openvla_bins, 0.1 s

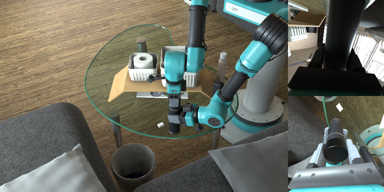R 127 14 1242, 6 75 66, 9 -66 75, 51. L 131 79 1301, -88 0 48, -37 62 -69, 51. Camera 1031, -6 -75 -66

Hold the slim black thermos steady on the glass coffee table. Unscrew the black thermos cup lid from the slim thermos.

128 128 128 126 98 102 111 128 128 128 128 128 128 113
